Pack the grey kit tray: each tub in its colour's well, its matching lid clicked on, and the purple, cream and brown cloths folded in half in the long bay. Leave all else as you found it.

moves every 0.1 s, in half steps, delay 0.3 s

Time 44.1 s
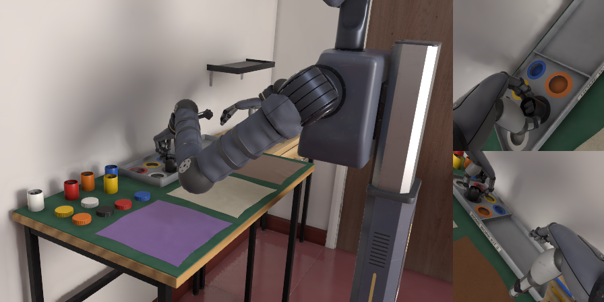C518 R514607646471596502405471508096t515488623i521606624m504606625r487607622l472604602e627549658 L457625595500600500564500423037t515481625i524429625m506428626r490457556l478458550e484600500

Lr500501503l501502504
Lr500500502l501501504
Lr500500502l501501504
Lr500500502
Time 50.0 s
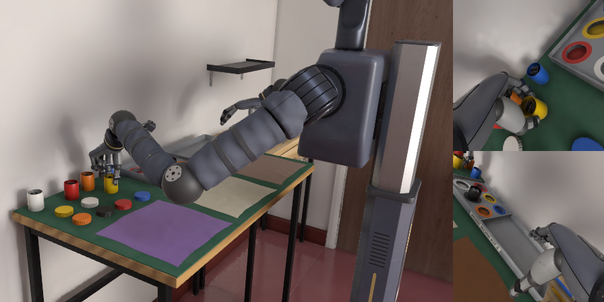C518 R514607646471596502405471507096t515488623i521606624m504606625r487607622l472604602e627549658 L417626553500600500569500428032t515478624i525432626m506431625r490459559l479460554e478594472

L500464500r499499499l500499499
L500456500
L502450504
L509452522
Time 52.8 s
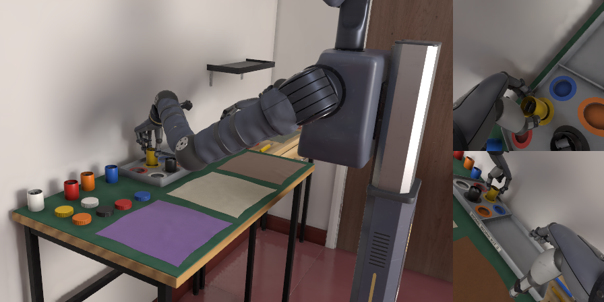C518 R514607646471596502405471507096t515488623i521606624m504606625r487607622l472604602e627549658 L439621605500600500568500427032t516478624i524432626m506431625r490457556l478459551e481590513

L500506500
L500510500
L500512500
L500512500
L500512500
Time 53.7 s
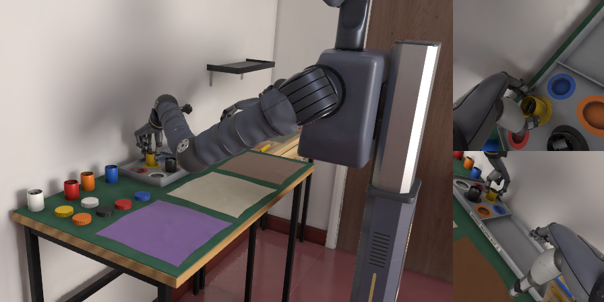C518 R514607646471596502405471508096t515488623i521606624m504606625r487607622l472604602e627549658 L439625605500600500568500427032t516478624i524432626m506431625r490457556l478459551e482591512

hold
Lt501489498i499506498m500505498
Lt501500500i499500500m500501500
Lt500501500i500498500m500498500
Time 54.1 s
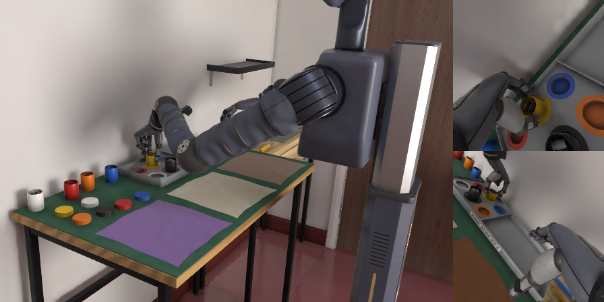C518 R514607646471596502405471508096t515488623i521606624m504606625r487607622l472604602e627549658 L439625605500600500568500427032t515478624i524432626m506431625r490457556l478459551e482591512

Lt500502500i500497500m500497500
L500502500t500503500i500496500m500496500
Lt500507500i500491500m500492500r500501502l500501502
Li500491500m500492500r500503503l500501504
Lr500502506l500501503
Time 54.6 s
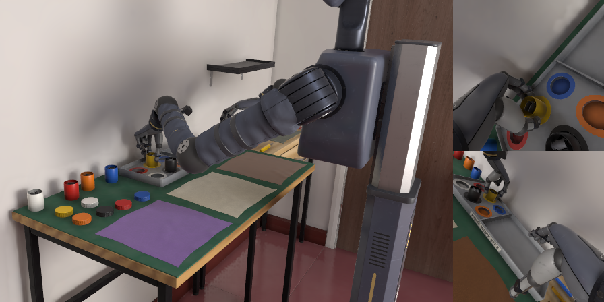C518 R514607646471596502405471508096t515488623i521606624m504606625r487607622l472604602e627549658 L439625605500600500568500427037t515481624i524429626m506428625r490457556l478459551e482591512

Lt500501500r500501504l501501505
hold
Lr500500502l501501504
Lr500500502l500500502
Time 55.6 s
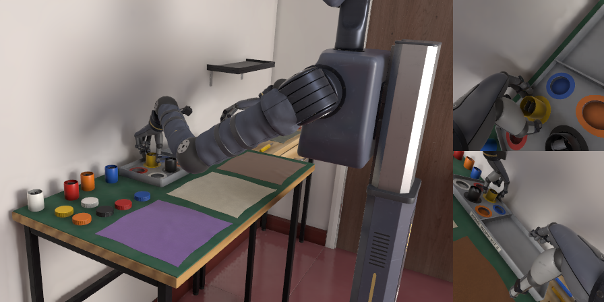C518 R514607646471596502405471508096t515488623i521606624m504606625r487607622l472604602e627549658 L439626605500600500568500427052t515487624i524419626m506420625r490460565l478461559e482591513

L499472498
L499464498
L498458496
L489462485e484482492
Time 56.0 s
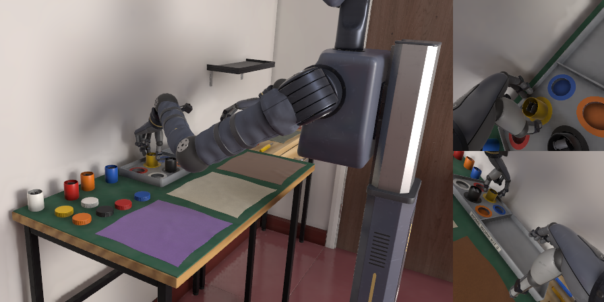C518 R514607646471596502405471508096t515488623i521606624m504606625r487607622l472604602e627549658 L439622605500600500568500427052t515487624i524419626m506420625r490460566l478461559e481590513

L474472470500496500500e480486478
L462486455500492500500
L458496451499490498500
L459498450499490498500
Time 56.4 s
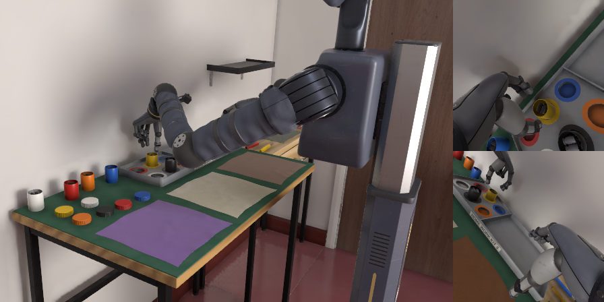C518 R514607646471596502405471508096t515488623i521606624m504606625r487607622l472604602e627549658 L438614603500600500569501427052t515487624i524419626m506420625r490460566l478461559e479588512

L459500450500492500500
L458500451500492500500
L458500451500490500500
L457500449500490500500
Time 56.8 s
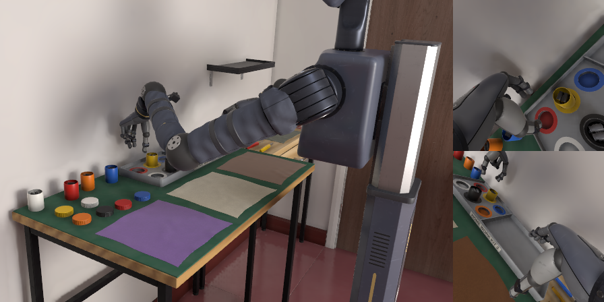C518 R514607646471596502405471507096t515488623i521606624m504606625r487607622l472604602e628549658 L429613593500600500574500432052t515487624i524419626m506420625r490460566l478461559e476587505

L459500448500492500500
L460504452500492500500
L462514455498492501500
L471526467498494501500
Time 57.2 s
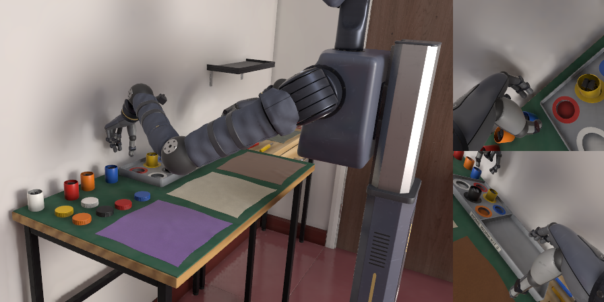C518 R514607646471596502405471508096t515488623i521606624m504606625r487607622l472604602e628549658 L419613582500600500578500437052t515487624i524419626m506420625r490460566l478461559e474587498

L487540484
L498544496
L500538500
L501530502
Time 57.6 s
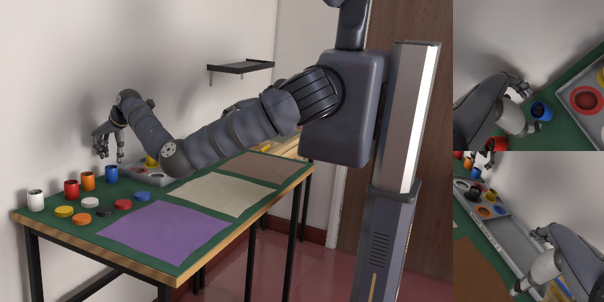C518 R514607646471596502405471508096t515488623i521606624m504606625r487607622l472604602e628549658 L412617573500600500581500441052t515487624i524419626m506420625r490460566l478461559e473587493

L503522501
L502514499
hold
hold
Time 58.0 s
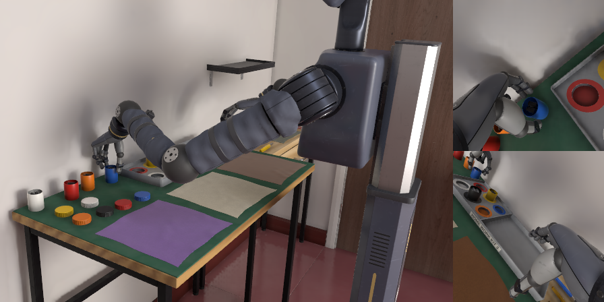C518 R514607646471596502405471508096t515488623i521606624m504606625r487607622l472604602e628549658 L412626573500600500581500441052t515487624i524419626m506420625r490460566l478461559e476591493

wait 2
Lt500496500i500505500m500504500
Lt500495500m500505500
Lt500495500i500505500m500505500
Lt500496500i500506500m500505500
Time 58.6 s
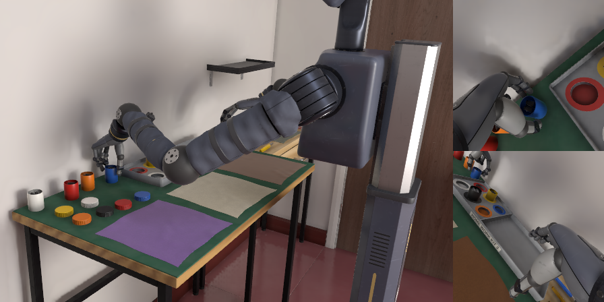C518 R514607646471596502405471508096t515488623i521606624m504606625r487607622l472604602e628549658 L412626573500600500581500441052t515487624i524420626m506420625r490460566l478461559e476591493

Lt500496500i500506500m500505500
Lt500496500i500506500m500505500
Lt500496500i500506500m500505500
Lt500499500i499502500m500501500
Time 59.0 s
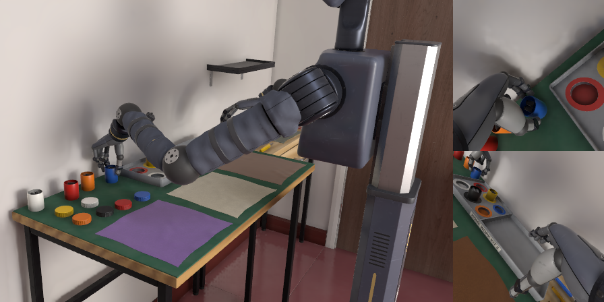C518 R514607646471596502405471507096t515488623i521606624m504606625r487607622l472604602e628549658 L412626573500600500581500441039t515481625i524427626m506427625r490460566l478461559e476591493

Lt500492499i499504499m500503499r500500499
Lt501483496i499507497m500506497r500500497l501500497
Lt502478495i499511497m500509497
Lm500509497r500500497
Li498511498m500510497r500500497l501500498
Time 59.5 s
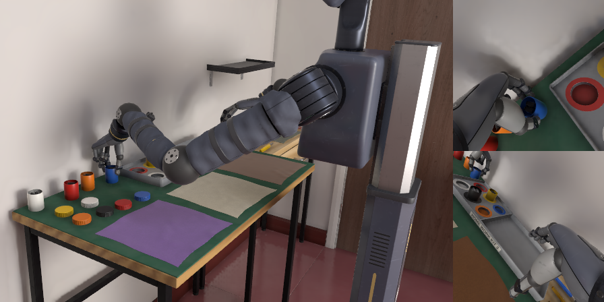C518 R514607646471596502405471508096t515488623i521606624m504606625r487607622l472604602e628549658 L412626573500600500581500441033t515479625i524431626m506430625r490460565l478460559e476591493

Ll501499498
Li498511497r500500497l500500498
L500498500l500500498
L500492500t502479495r500499497l500500498
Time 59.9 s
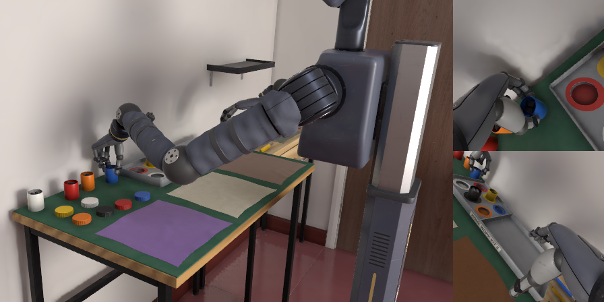C518 R514607646471596502405471508096t515488623i521606624m504606625r487607622l472604602e628549658 L412626573500600500581500441032t515478624i524431626m506431625r490460561l479460556e476591493

L500484500
L500474500l500499498
L500464500
L500454500r500499499
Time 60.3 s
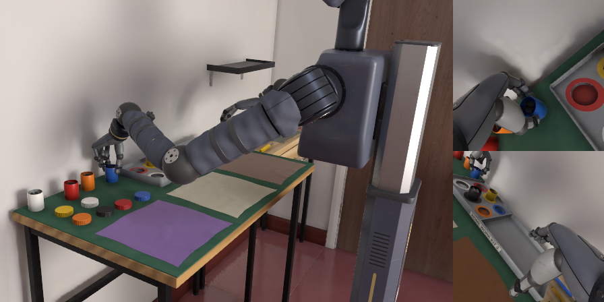C518 R514607646471596502405471508096t515488623i521606624m504606625r487607622l472604602e628549658 L413625573500600500581500441032t515478625i524432625m506431625r490460558l479460553e476591493

L501450502e487478499
L509448511e487476505
L520450526500502500500r499499499l500499499
L531468543500506500500
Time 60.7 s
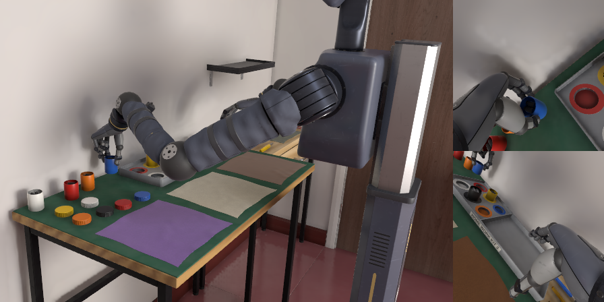C518 R514607646471596502405471508096t515488623i521606624m504606625r487607622l472604602e628549658 L412617573500600500581500441032t515478625i524432625m506431625r490459557l478459551e474588493

L540488553500506500500
L543498556500506500500
L544500558500508500500
L544500558500508500500
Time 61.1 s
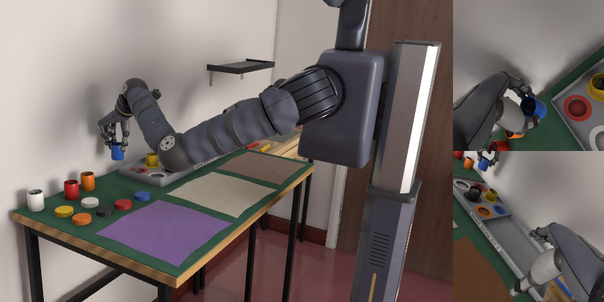C518 R514607646471596502405471507096t515488623i521606624m504606625r487607622l472604602e628549658 L418609580500600500579500439032t515478625i524432625m506431625r490458556l478458551e472584496

L544500558500506500500
L545500555500506500500
L545500555500508500500
L543500556500508500500
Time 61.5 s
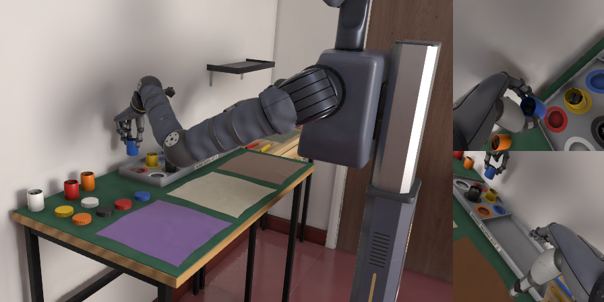C518 R514607646471596502405471508096t515488623i521606624m504606625r487607622l472604602e627549658 L427609593500600500576500435032t515478625i524432625m506431625r490458556l478458551e475585505

L544500558502506499500
L544498558502506499500
L543500556500506500500
L543502556500508500500
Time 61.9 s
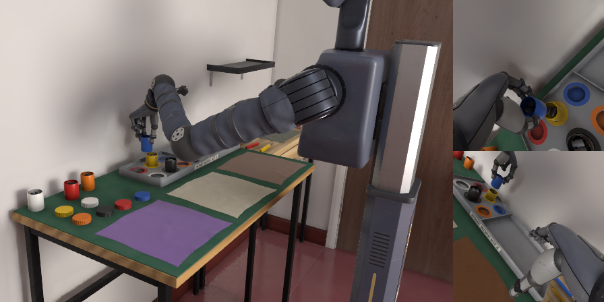C518 R514607646471596502405471507096t515488623i521606624m504606625r487607622l472604602e627549658 L437609605500600500572500431032t515478625i524432625m506431625r490458556l478458551e478584514

L541508552500508500500e509482533
L527526534e499484513
L511542515e497494499
L502544504e497500493
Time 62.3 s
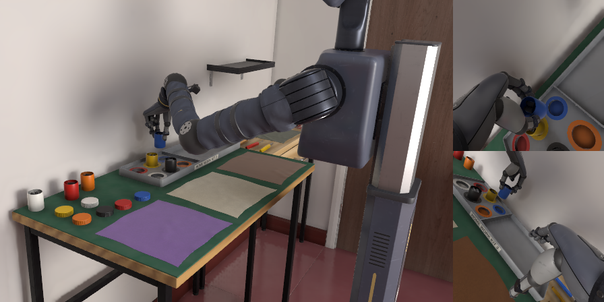C518 R514607646471596502405471508096t515488623i521606624m504606625r487607622l472604602e628549658 L447610619500600500568499427032t515478625i524432625m506431625r490458556l478458551e482581525

L500536500e499506492
L499528498e502510495
L500520500e503508497
L500510500
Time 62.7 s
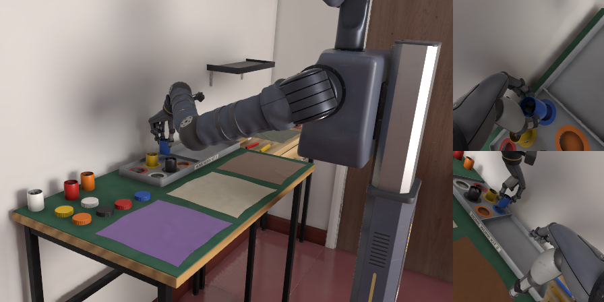C518 R514607646471596502405471507096t515488623i521606624m504606625r487607622l472604602e628549658 L449618621500600500568500427032t515478625i524432625m506431625r490458556l478458551e482580525

hold
hold
L502502499
L502504499
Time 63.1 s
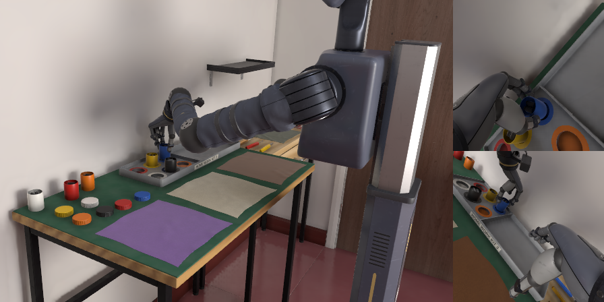C518 R514607646471596502405471508096t515488623i521606624m504606625r487607622l472604602e628550658 L449621621500600500568500427032t515478625i524432625m506431625r490458556l478458551e482581525

L500508500
L500512500
L502514499
L500512500
L500508500
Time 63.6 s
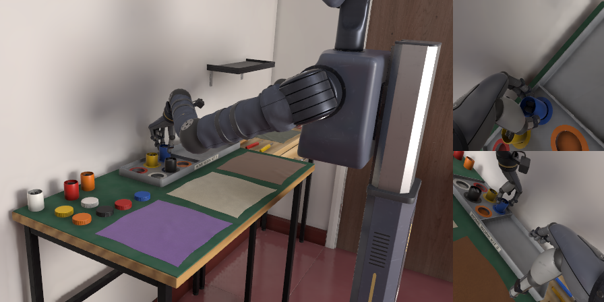C518 R514607646471596502405471508096t515488623i521606624m504606625r487607622l472604602e628549658 L449623621500600500568500427032t515478625i524432625m506431625r490458556l478458551e482582525

L500506500
hold
hold
Lt501484496i499508498m500507498r500499500
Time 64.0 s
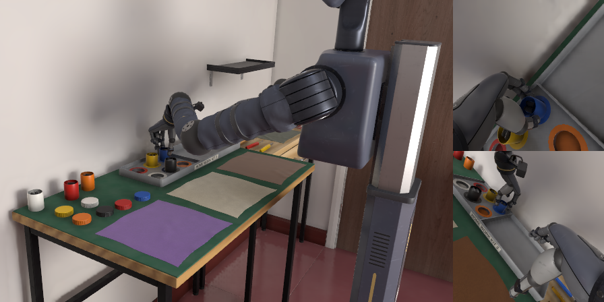C518 R514607646471596502405471508096t515488623i521606624m504606625r487607622l472604602e628549658 L449625621500600500568500427032t515478625i524432625m506431625r490458556l478458551e483583525

Lt500495499i500503499m500502499r500499500
Lt500501500i500499500m500499500r500501500
Lt500502500i500498500m500498500r500501500
Lt500503500i500497500m500497500
Lt500504500i500496500m500496500
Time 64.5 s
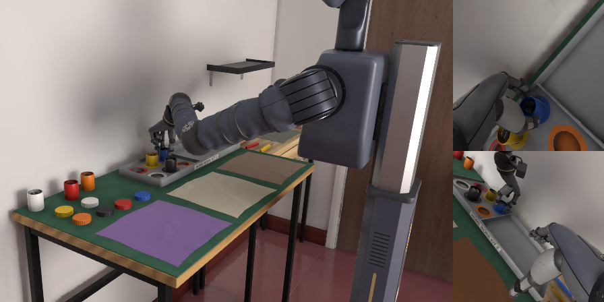C518 R514607646471596502405471508096t515488623i521606624m504606625r487607622l472604602e628549658 L449625621500600500568500427035t515480625i524430626m506429625r490458556l478458551e483583525

Lt500507500i499490500m500492500r500500503l500502504
Lt500505500i499492500m500493500r500501503l500501503
Lr500501507l501502505
Ll501501503
hold
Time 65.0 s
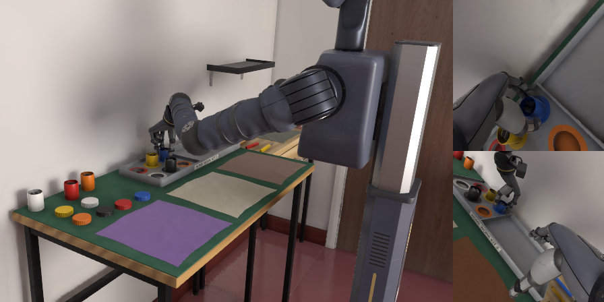C518 R514607646471596502405471508096t515488623i521606624m504606625r487607622l472604602e628550658 L449625621500600500568500427045t515485625i524425626m506424625r490458557l478459551e483583525

Lt500499500r500500502l500500502
Lr500500502
Lr500500502l500500502
hold
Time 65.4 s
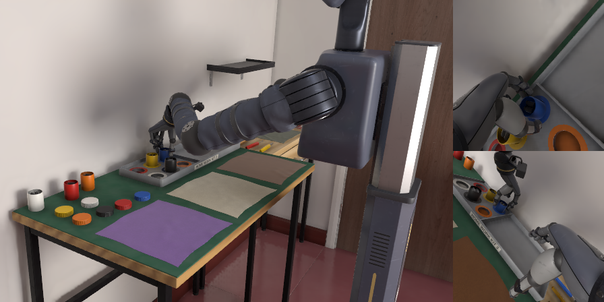C518 R514607646471596502405471508096t515488623i521606624m504606625r487607622l472604602e628549658 L449625621500600500568500427052t515487624i523420625m506420625r490459564l478461557e483583525

Ll501500501
L500492500l501500501
L502484499
L500474500
L499468498
L498460496
L494456492500496500500
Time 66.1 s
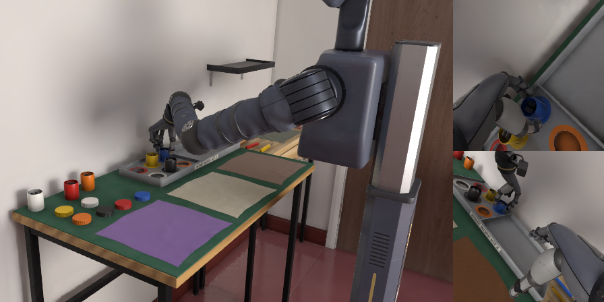C518 R514607646471596502405471508096t515488623i521606624m504606625r487607622l472604602e628549658 L449624621500600500568500427052t515486624i523420625m506420625r490459566l479461559e483583525

L478466474500488500500
L464482456500482500500
L459496448500478500500
L458500446500476500500
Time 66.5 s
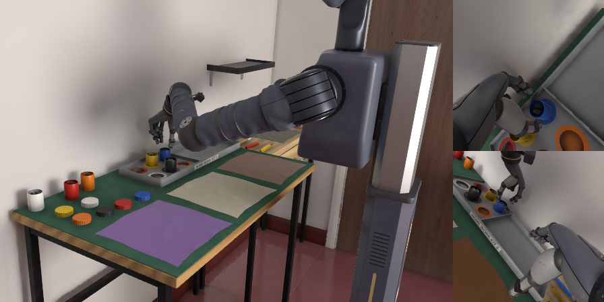C518 R514607646471596502405471508096t515488623i521606624m504606625r487607622l472604602e628549658 L448616620500600500569500427052t515486624i523420625m506420625r490459566l479461559e481580524

L460500445500476500500
L460500445500476500500e483500466
L458500446498476501500
L458500446500476500500
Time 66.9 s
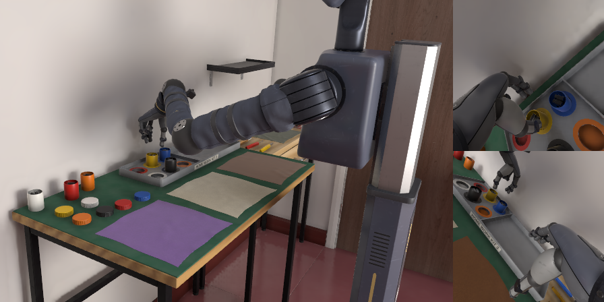C518 R514607646471596502405471507096t515488623i521606624m504606625r487607622l472604602e628550658 L440613610500600500579500439052t515486624i523420625m506420625r490459566l479461559e478581517

L460502445499476498500
L458500446500476500500
L458498446498476501500
L458500446498476501500
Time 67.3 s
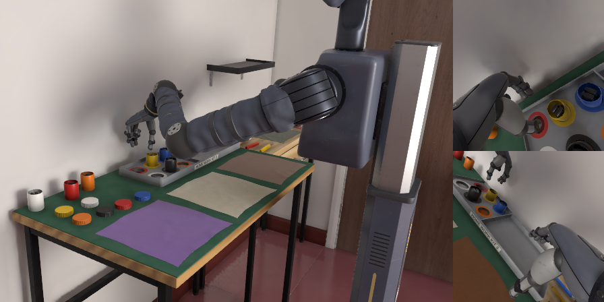C518 R514607646471596502405471507096t515488623i521606624m504606625r487607622l472604602e628549658 L430613596500600501590500457052t515486624i523420625m506420625r490459566l479461559e474582509

L458500446500476500500
L458500446500476500500
L460500445500476500500
L460500445500476500500e491492478
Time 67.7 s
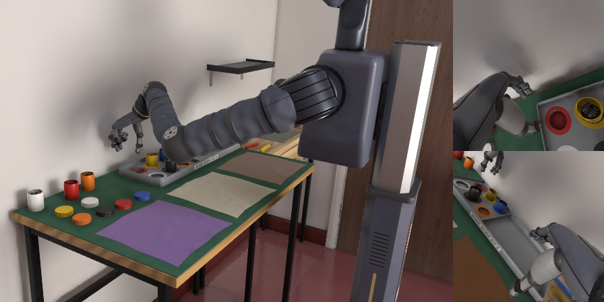C518 R514607646471596502405471508096t515488623i521606624m504606625r487607622l472604602e628549658 L422613586500600500596500472052t515486624i523420625m506420625r490459566l479461559e473582505

L459500448500476500500e490490480
L458500446500476500500
L458500446498478501500
L459500448498478501500
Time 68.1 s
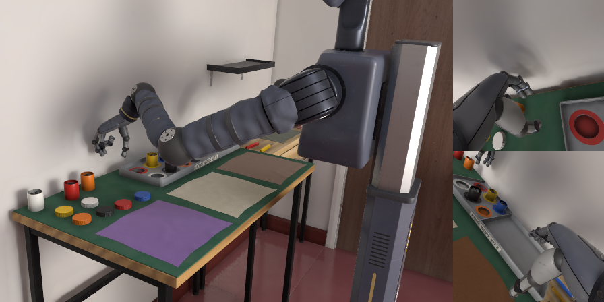C518 R514607646471596502405471507096t515488623i521606624m504606625r487607622l472604602e628549658 L413613574500600500599500490052t515486624i523420625m506420625r490459566l479461559e472582500

L461506449500478500500
L465516454500480500500
L478532473500486500500
L492544490
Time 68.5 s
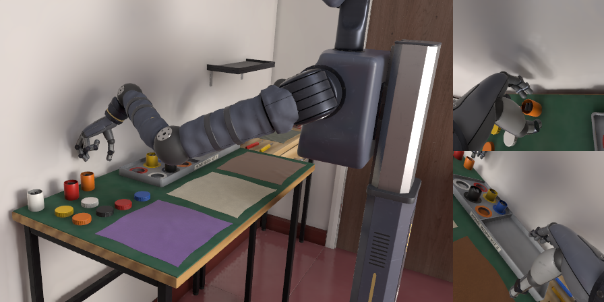C518 R514607646471596502405471508096t515488623i521606624m504606625r487607622l472604602e628549658 L403613563500600500600500507052t515486624i523420625m506420625r490459566l479461559e470580496

L499544498
L502536499
L503526501
L500518500
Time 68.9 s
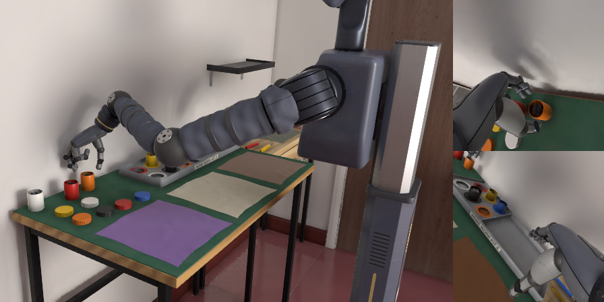C518 R514607646471596502405471507096t515488623i521606624m504606625r487607622l472604602e628549658 L398620556500600500598500518052t515486624i523420625m506420625r490459566l479461559e471582495

L500510500
hold
hold
hold
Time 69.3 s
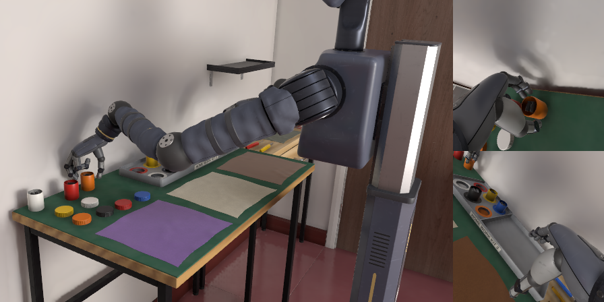C518 R514607646471596502405471508096t515488623i521606624m504606625r487607622l472604602e628549658 L399626556500600500598500517052t515486624i523420625m506420625r490459566l479461559e472584495

hold
Lt500496500i500504500m500504500
Lt500495500i500505500m500505500
Lt500495500i500505500m500505500
Lt500496500i500505500m500505500
Lt500496500i500505500m500505500
